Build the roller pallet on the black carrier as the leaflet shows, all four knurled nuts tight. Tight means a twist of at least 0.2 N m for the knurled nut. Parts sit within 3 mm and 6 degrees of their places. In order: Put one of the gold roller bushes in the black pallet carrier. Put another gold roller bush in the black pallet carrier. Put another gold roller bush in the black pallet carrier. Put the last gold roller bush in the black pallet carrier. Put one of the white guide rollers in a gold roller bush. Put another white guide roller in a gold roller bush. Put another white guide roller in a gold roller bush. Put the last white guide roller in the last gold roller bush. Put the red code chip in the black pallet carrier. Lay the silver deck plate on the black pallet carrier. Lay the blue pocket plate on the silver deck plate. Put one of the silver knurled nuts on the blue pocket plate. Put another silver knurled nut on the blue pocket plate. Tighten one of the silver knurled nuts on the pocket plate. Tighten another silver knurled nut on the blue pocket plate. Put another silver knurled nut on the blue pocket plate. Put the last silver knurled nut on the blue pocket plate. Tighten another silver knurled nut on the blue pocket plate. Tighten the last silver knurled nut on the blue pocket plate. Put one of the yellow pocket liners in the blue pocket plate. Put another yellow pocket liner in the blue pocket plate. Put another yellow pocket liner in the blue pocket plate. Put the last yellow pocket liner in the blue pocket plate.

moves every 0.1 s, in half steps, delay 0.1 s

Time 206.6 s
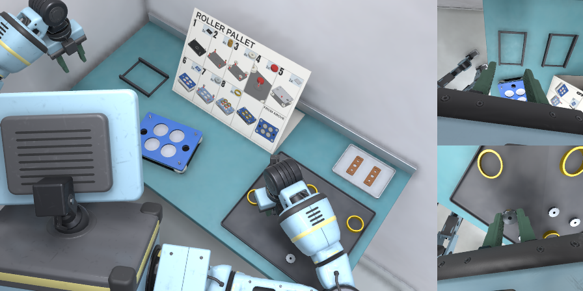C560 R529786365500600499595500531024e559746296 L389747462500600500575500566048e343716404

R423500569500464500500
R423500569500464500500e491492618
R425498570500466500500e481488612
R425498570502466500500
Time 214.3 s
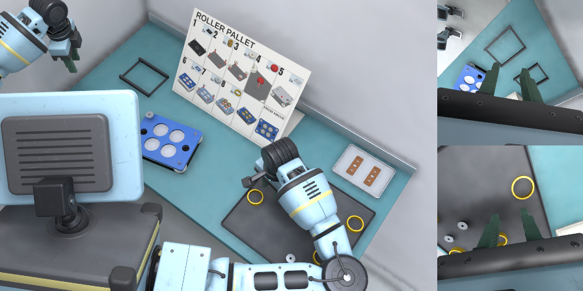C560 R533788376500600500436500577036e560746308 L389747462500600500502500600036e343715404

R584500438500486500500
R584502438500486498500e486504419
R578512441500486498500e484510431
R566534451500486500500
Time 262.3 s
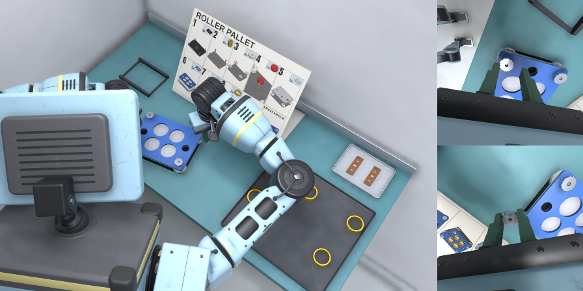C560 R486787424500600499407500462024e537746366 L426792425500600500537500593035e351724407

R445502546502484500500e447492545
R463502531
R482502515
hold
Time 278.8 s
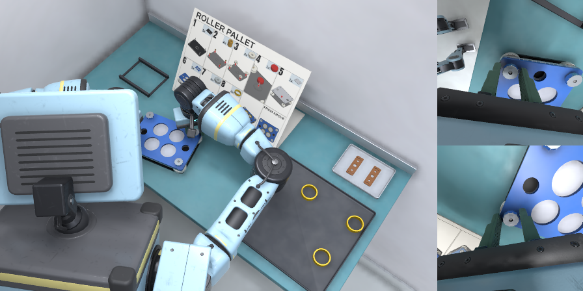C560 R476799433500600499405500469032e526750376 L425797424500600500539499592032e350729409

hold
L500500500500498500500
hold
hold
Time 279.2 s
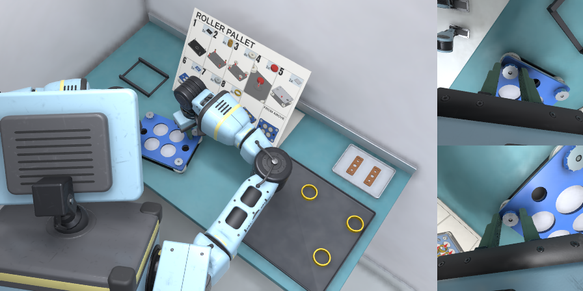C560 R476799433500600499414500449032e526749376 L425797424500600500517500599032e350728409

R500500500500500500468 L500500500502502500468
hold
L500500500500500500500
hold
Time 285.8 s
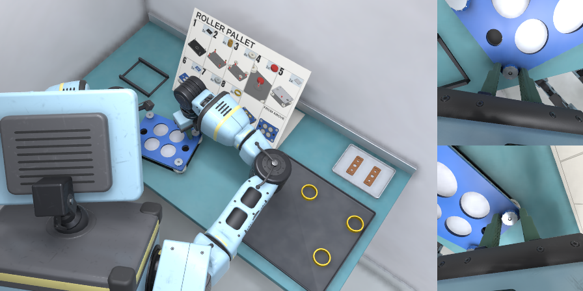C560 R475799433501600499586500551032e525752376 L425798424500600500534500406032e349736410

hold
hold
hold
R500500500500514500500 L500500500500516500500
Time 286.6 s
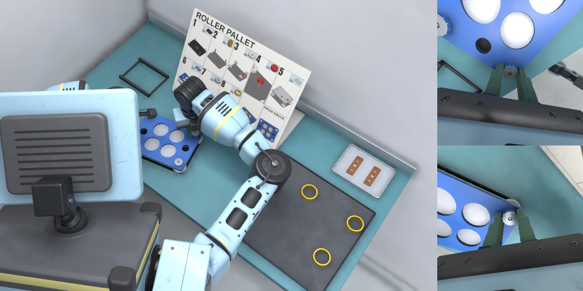C560 R475799433500600499599500514024e525752376 L425798424500600500488500401024e349737410

R500500500500588500500 L500502500500602500500
R502500500500588500500 L500502500502604500500
R500500500500588500500 L500502500502604500500
R500500500500588500500e502500500 L500502500502604502500e499504504
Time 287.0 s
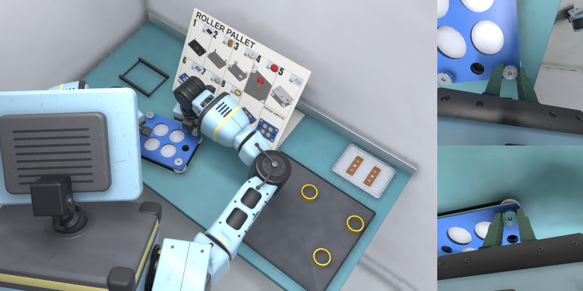C560 R475799433500600499583499444024e525754376 L425798424500600500417500444024e349739410

R502500500500588500500 L500502500502604502500
R502500500500588500500 L500502500500604500500
R502500500500588500500 L500502500500604500500e496500499
R500500500500588500500 L500502500500604500500
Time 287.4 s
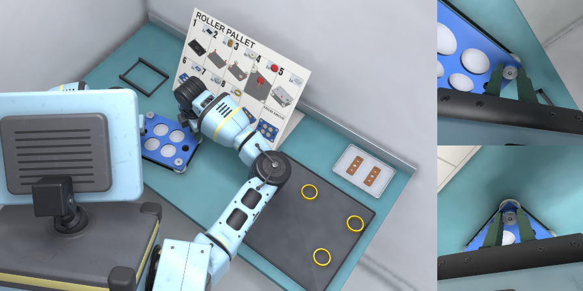C560 R475799433500600499539499408024e525754376 L425798424500600500400500509024e349740410

R500500500500588500500 L500502500502604500500
R500500500500574500500e500500500 L500502500502588500500
R502500500500540500500 L500500500500548502500
R502500500500512500500 L500500500500516502500
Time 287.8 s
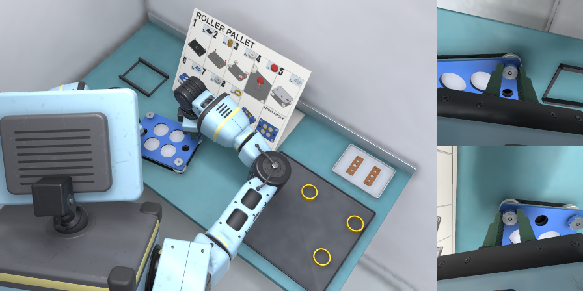C560 R475799433500600500483500401024e525755376 L425798424500600500427500568024e348741410

hold
hold
R500500500500500500510
R500500500500500500508
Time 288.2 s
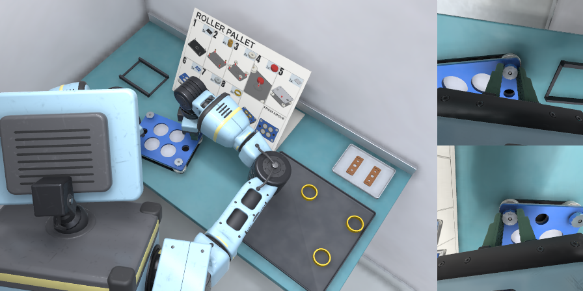C560 R475799433500600500482500402024e525754376 L425798424500600500428500570024e349741410

L500500500500502500500
R500500500
R500500500500490500500
R500500500500462500500
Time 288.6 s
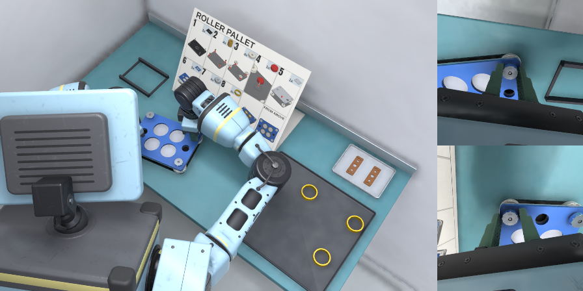C560 R476799433500600500482500402032e525754376 L425798424500600500428500570024e349741410

R500500500500440500500
R500500500500432500500
R500500500500440500500
R500500500500466500500
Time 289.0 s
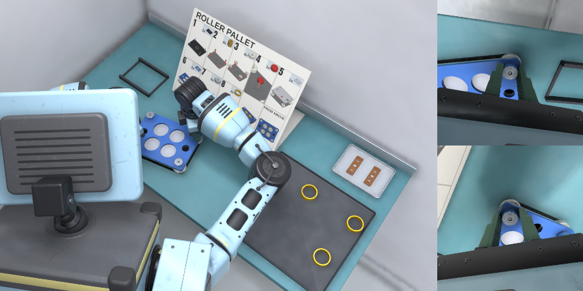C560 R476799433500600500529500404032e525755376 L425798424500600500429500570024e349741410

hold
hold
R500500500500502500468
hold
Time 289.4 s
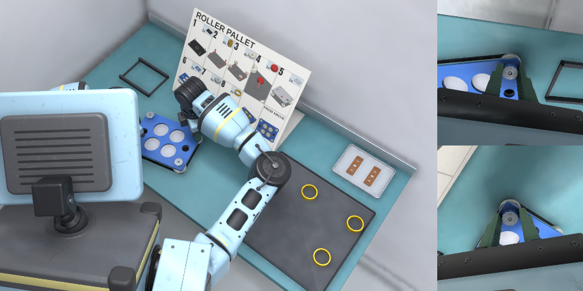C560 R476799433500600500533500406031e525755376 L425798424500600500429500570024e349741410

hold
hold
R500500500500502500500
R500500500500530500500e500492502
R500500500500566500500
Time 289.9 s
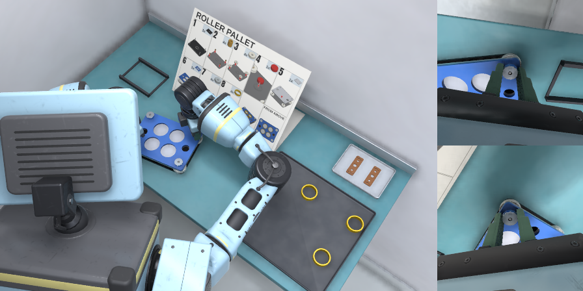C560 R476799433500600500530500405024e525755376 L425798424500600500429500570024e349741410

R500500500500588500500
R500500500500590500500
R500500500500560500500
R500500500500524500500
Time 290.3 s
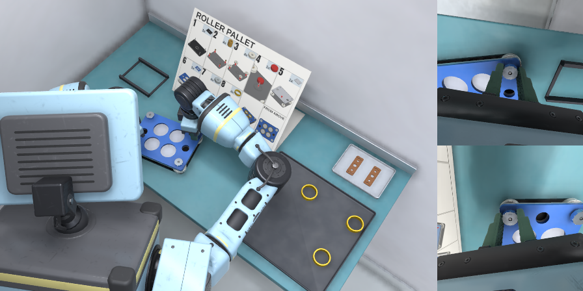C560 R476799433500600500471500404024e525755376 L425798424500600500429500570024e349741410

hold
hold
R500500500500500500510
R500500500500500500508
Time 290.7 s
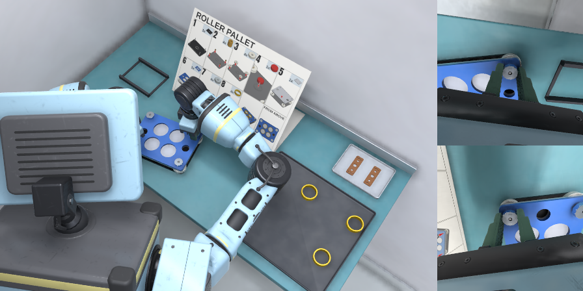C560 R476799433500600500466500406033e525755376 L425798424500600500429500570024e349741410

R500500500500498500500
R500500500500468500500
R500500500500432500500e500490502
R500500500500412500500
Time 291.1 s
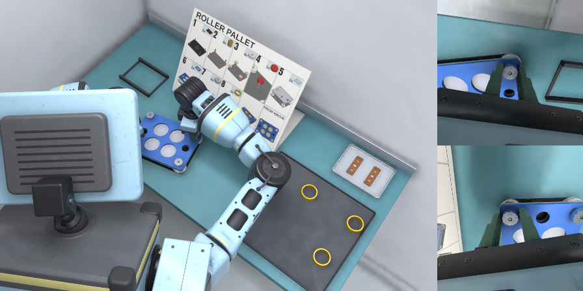C560 R475799433500600500490500401032e525755376 L425798424500600500429500570024e349741410

R500500500500406500500
R500500500500406500500
R500500500500410500500
R500500500500438500500e500490502
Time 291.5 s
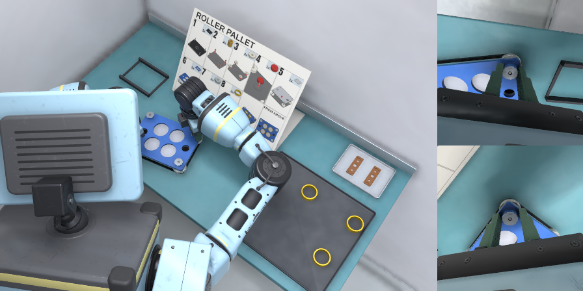C560 R476799433500600500548500412032e525754376 L425798424500600500429500570024e349741410

R500500500500474500500
hold
R500500500
R500500500500500500468
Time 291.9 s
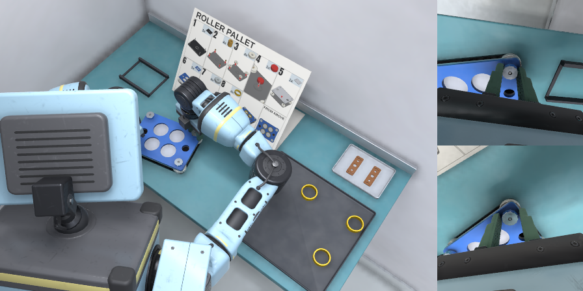C560 R476799433500600500565500424032e525753376 L425798424500600500429500570024e349741410

hold
hold
hold
R500500500500504500500
R500500500500532500500
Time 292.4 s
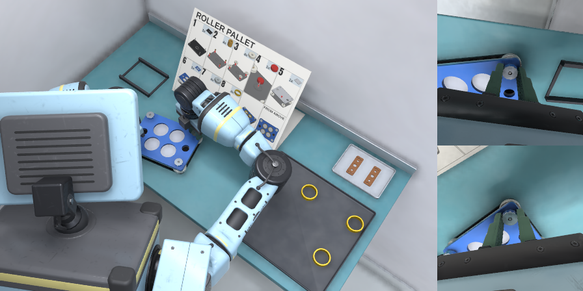C560 R475799433500600500565500424024e525753376 L425798424500600500429500570024e349741410

R500500500500566500500
R500500500500584500500
R500500500500586500500
R500500500500562500500
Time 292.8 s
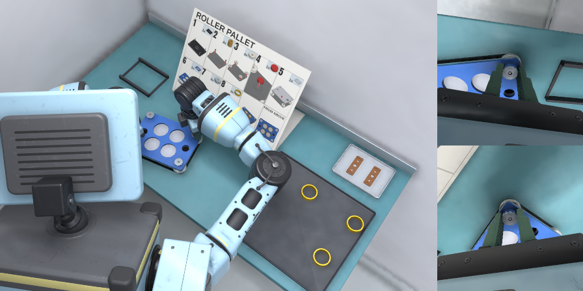C560 R475799433500600500530500405024e525754376 L425798424500600500429500570024e349741410

hold
hold
hold
R500500500500502500535 L500500500500500500512
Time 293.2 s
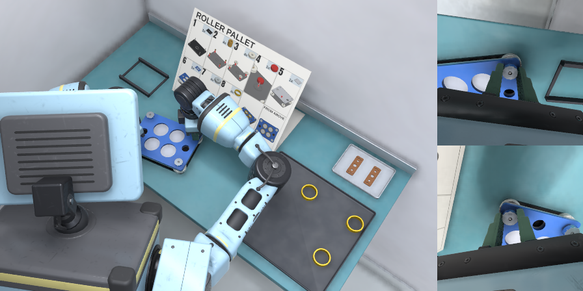C560 R475799433500600500504500400024e525755376 L425798424500600500429500570024e349741410

hold
hold
hold
hold
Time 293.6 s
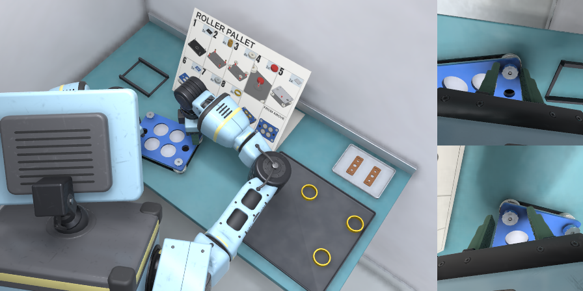C560 R476799433500600500503500400059e525755376 L425798424500600500429500570036e349741410

hold
R500492500 L500494500
R502470498 L500474500
R513452492e511474494 L495452503500496500500
R540448476500496500500e532472478 L486432512500488500500
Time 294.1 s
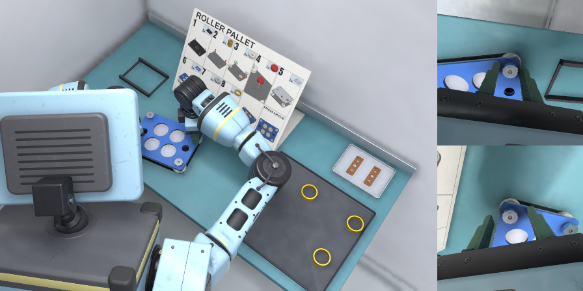C560 R476795433500600500503500400059e526752376 L425794424500600500429500570036e348738410

R566458461500492500500e553478459 L478426523500478500500
R586478452498492500500e565492443 L469432534500468500500
R594494449500492500500e569500431 L461438543500464500500
R595502445500490500500e566502425 L455444548500464500500
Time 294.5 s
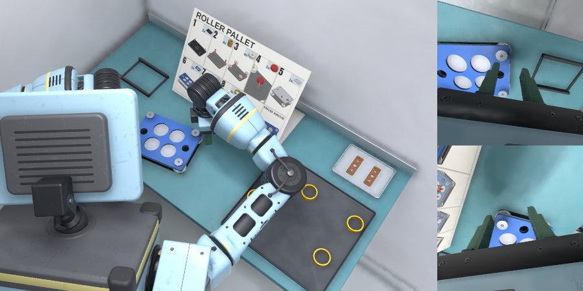C560 R488788426500600500507500400059e535749368 L420781428500600500419500558036e346733409

R595500445500490500500e560500422 L452448550500466500500
R595500447498492500500e554498419 L450450551500464500500
R593502447498492500500 L452450550500464500500
R593500447500490500500 L452448550500464500500
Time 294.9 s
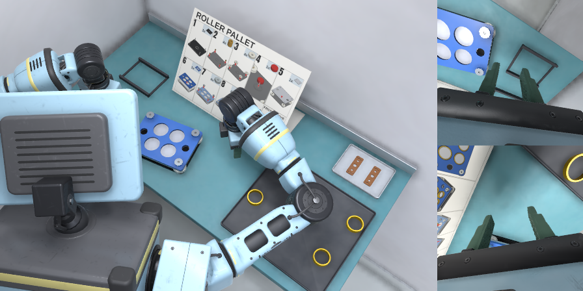C560 R509788414500600500514500401059e549750351 L410769439500600500406500535036e341727408

R595502445500490500500 L452450550500466500500e493472491
R595500445500492500500 L452450552500466500500
R595500447500492500500 L452448550500464502500
R595502447500490500500 L454452550500464502500
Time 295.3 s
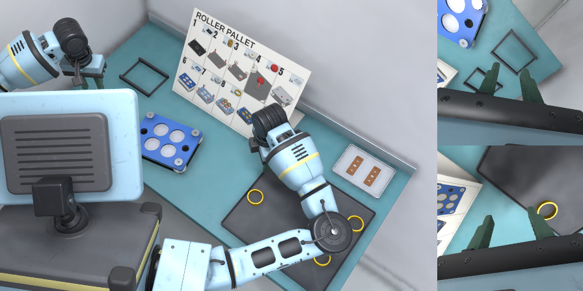C560 R529788401500600500521500402059e557749332 L400758450501600500400501509036e339722406

R597502448498490500500 L459456544502470500500
R595502447498492500500 L466464535502480500500
R588510450500492500500 L476476523500490500500
R575536459500492500500 L488490510500496502500
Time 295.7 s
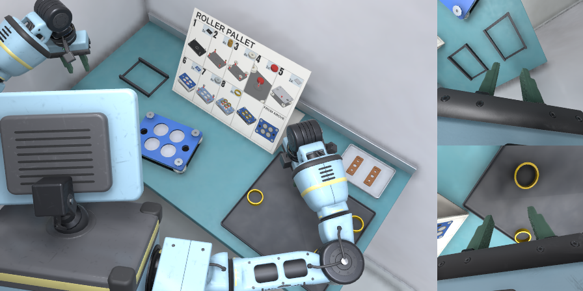C560 R549788389500600500528500404059e560747315 L392748460501600500401501487036e342718405

R553554471500494500500
R526554488500496500500
R507540497
R500520500
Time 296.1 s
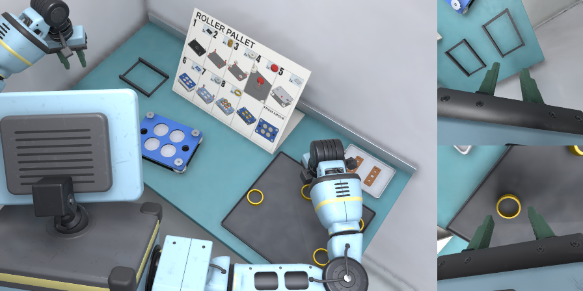C560 R561798383500600500533500405059e560747306 L390747461500600500401500485036e344717405

hold
R500500500
hold
R500504502
R499516504
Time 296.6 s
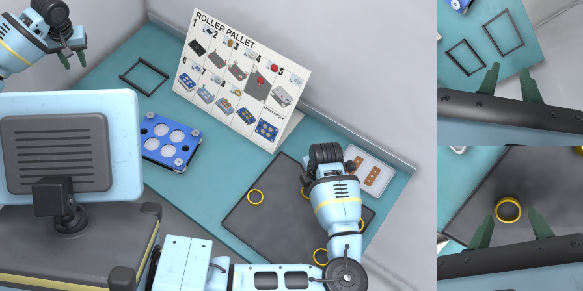C560 R561800383500600500533500405059e560747306 L390747461500600500401500485036e344717405

R499524506
R499522504
R500516502
hold
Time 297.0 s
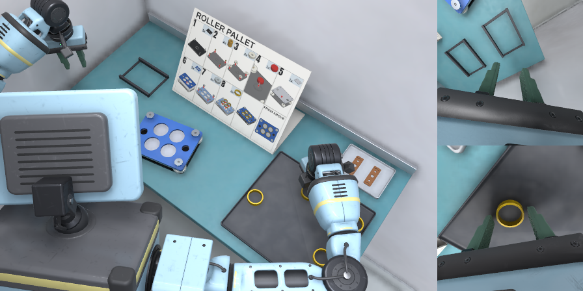C560 R561804383500600500533500405059e560748307 L390747461500600500401500485036e344717405

hold
hold
R500500500500500500460
R500500500500500500460
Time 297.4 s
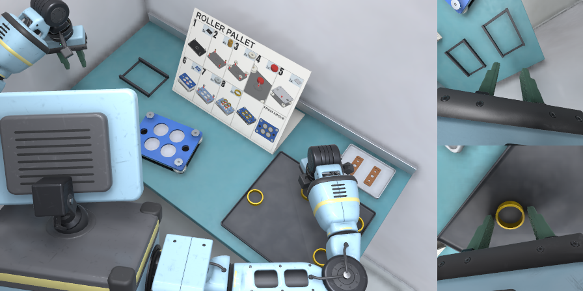C560 R561805383500600500533500405059e560748307 L390747461500600500401500485036e344717405

R500500500500500500460
R500500500500500500490
R500492500500500500490
R502470500500500500490
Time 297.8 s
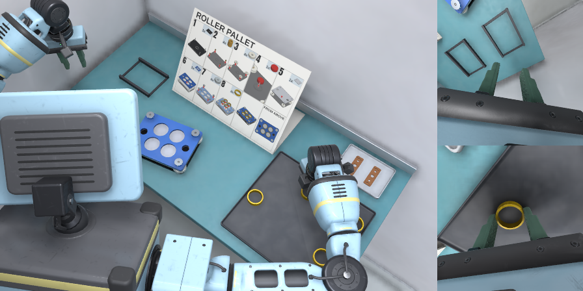C560 R561805383500600500533500405046e560748307 L390747461500600500401500485036e344717405

R495446503
R478424509
R453426519
R426452534e501498547
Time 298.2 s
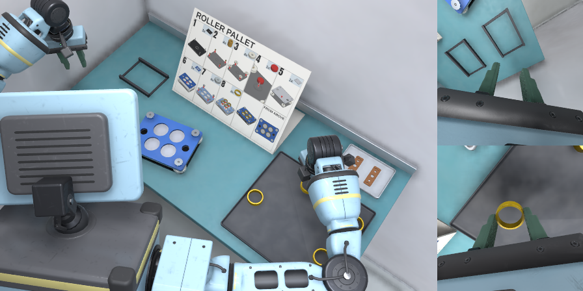C560 R558792385500600500532500405046e560747308 L390747461500600500401500485036e344717405

R407482543
R400494546
R400500546
R400500546500498500500
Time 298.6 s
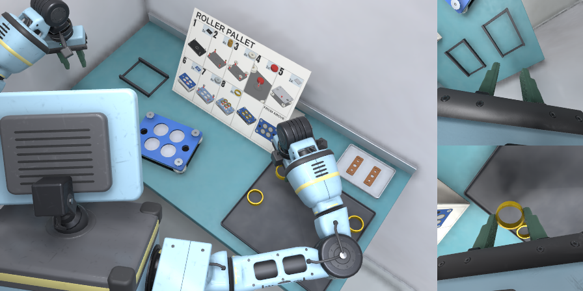C560 R538788394500600500532500405046e559748320 L390747461500600500401500485036e344717405

R400500546e478504582
R400500546e474502581
R400500546e468504582
R400500546e461504583
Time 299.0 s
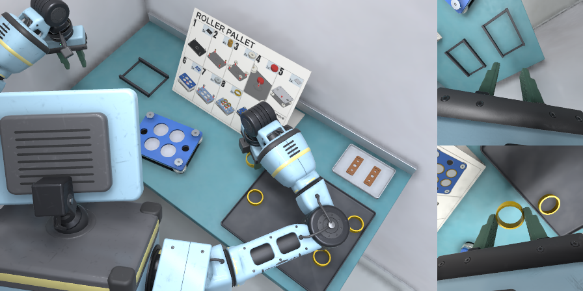C560 R517788405500600500533500406046e555749338 L390747461500600500401500485036e344717405

R400498548
R400500546
R402500546
R402500546
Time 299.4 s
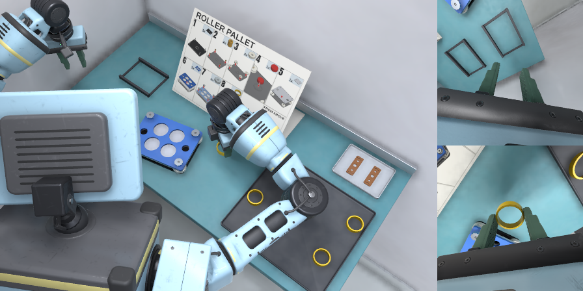C560 R493788417500600500533500406046e542750361 L390747461500600500401500485036e344717405

R400500546
R400500548e427492568
R400498548e422490565
R400498546e416488560
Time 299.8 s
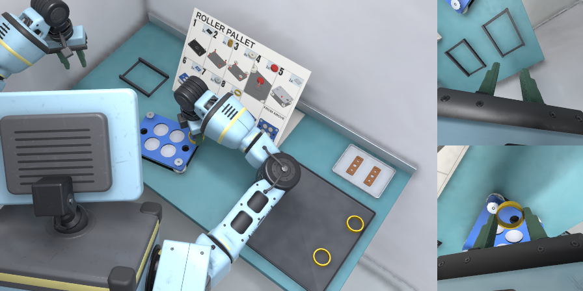C560 R474788426500600500533500406046e530750373 L390747461500600500401500485036e344717405

R402500546
R404504546
R418512538
R444522526
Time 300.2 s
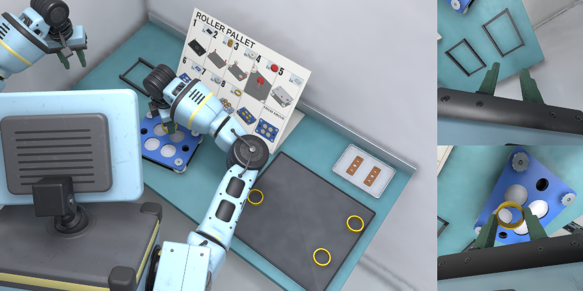C560 R453788436500600499533500406046e511748385 L390747461500600500401500485036e344717405

R472526514
R491516507
hold
hold
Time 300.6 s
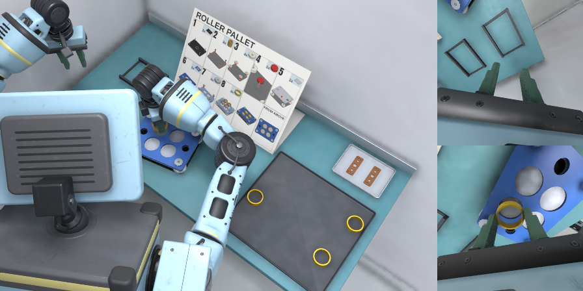C560 R447792439500600500533500406046e503750388 L390747461500600500401500485036e344718405

R500512498
R500524498498500500500
R500528498
R500524500
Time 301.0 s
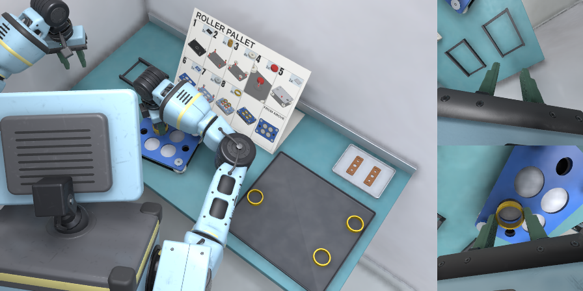C560 R447796439500600499533499406046e503751388 L390747461500600500401500485036e344718405

R500518500
R500514500
R500508500
R500504500
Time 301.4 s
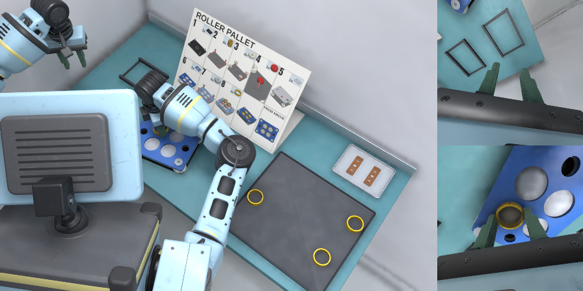C560 R447799439500600499533499406046e503754388 L390747461500600500401500485036e344718405

hold
hold
R500502500500500498513
hold
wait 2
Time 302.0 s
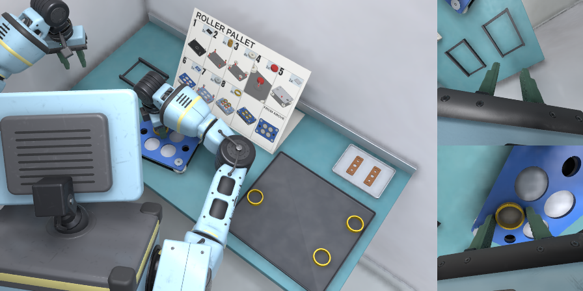C560 R447800439501600500533499406059e503754388 L390747461500600500401500485036e344718405

R500486500
R500466498
R514450488e517472494
R537446467e545472484
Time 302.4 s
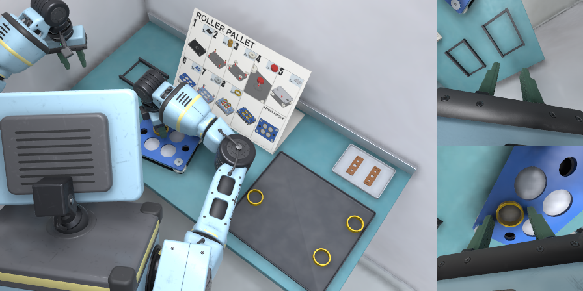C560 R447796439501600500533499406059e503752388 L390747461500600500401500485036e344718405

R560456450e573470470
R576482436e591474457
R583496429
R584502427
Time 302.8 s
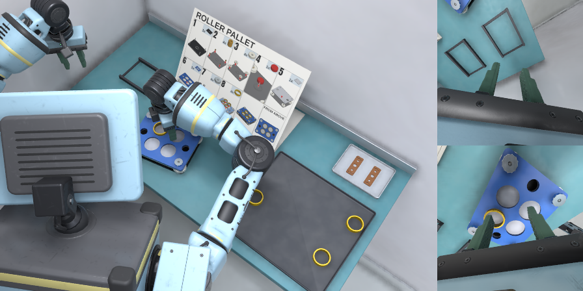C560 R459788429501600500533500406059e517746382 L390747461500600500401500485036e344718405

R584502427
R581502429
R582502427
R584502427e571498415
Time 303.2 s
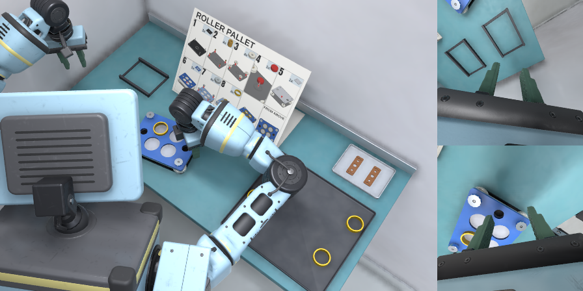C560 R478788411500600501533500406059e540748363 L390747461500600500401500485036e344718405

R583502429e568496407
R581502429498502502500
R581502429
R581502429
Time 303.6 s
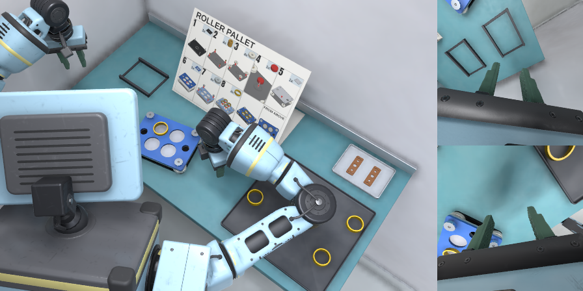C560 R494788398500600500533500405059e550747348 L390747461500600500401500485036e343717405

R581500429
R581500431
R581500431
R581502431
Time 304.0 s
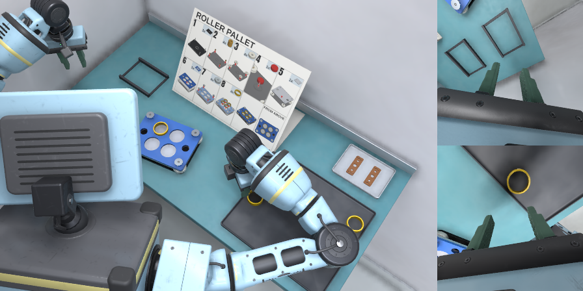C560 R511788382500600500532500405059e558747323 L390747461500600500401500485036e343717405

R581502431500500500500
R581500431
R581500429
R581500431e477494394
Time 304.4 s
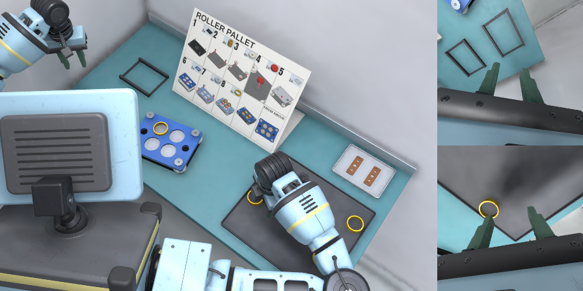C560 R529788367500600500533500405059e559744297 L390747461500600500401500485036e343717405

R583500431
R583500431500500500500
R581502431
R581502431e464494428
